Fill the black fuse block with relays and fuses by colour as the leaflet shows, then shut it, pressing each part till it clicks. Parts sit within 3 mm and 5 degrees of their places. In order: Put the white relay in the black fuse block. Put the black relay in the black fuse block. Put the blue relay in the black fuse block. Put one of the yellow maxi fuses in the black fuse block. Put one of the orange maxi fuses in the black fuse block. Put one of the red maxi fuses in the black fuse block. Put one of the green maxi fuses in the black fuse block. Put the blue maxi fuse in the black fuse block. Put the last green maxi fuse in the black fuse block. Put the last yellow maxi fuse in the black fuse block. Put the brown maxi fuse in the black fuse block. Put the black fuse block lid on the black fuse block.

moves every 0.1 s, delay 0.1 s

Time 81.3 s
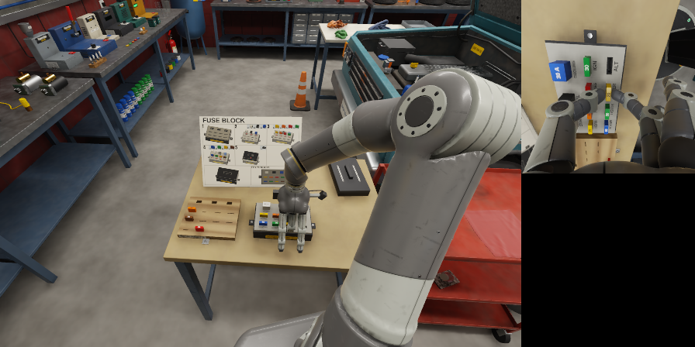C544 R526677372500600496493496400008t500484674i530600675m500515677r470600675e556539312

R483482502t500498501i500509494m500501500r500509494
R470489504t500498501i500514491m500502501r500514491
R458495505t500498501i500519487r500519487
R451499506i500516489r500516489
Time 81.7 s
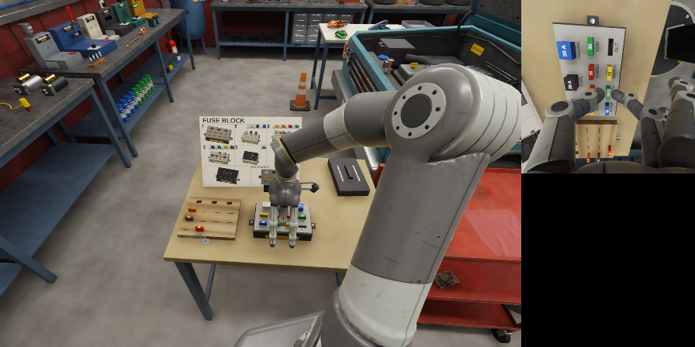C544 R516671373500600497493496400011t500482675i530610668m500516678r470609669e553537309

R449501506t500498500i500511491m500501500r500511491
R449501506501500500500i500506495r500506495
R449501505t500499500m500501500
R449501506r500502498
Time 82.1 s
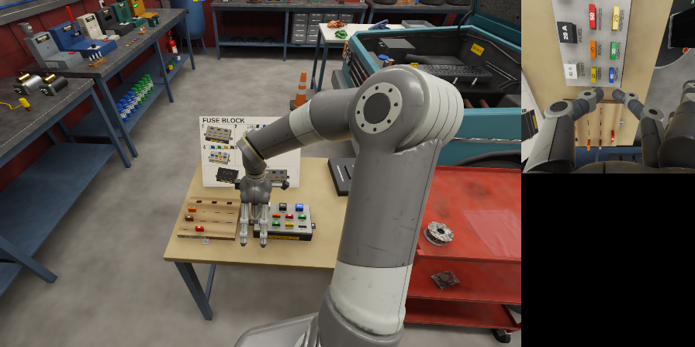C544 R491671376500600497493497400014t500480676i530624658m500518678r470624658e542541320

R450501506
R450501506
R449500506
R449500506i500500499
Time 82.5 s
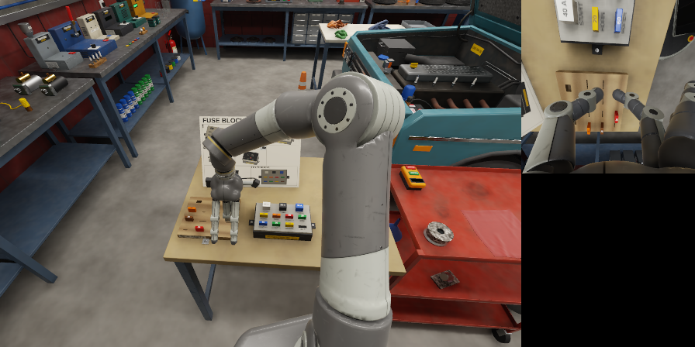C544 R471671379500600497493497400014t500480676i530624657m500518678r470624657e534546327

R449501506501500501500
R449501506i500501499
R450501506
R453504506501500500500
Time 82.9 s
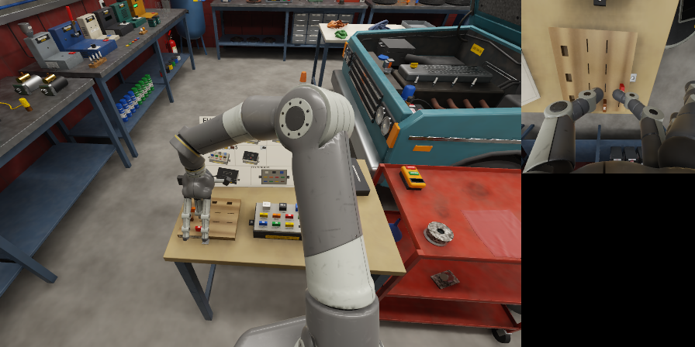C544 R448671381500600497493497400014t500480676i530625656m500518678r470624657e521553334

R460509505
R472515503
R487522502
R497524501
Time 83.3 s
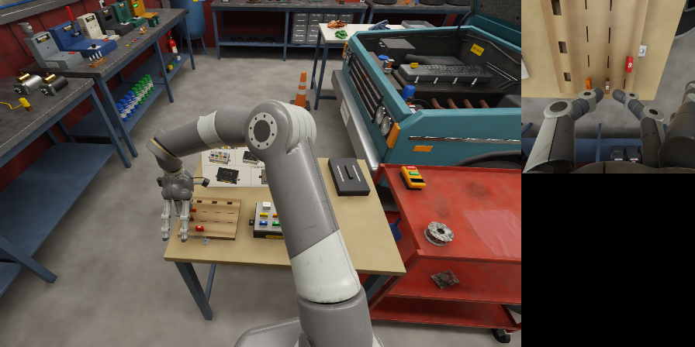C544 R433677383501600497493497400015t500480676i530625657m500518678r470624657e509562339

R500520500
R501512499
R501505500
hold
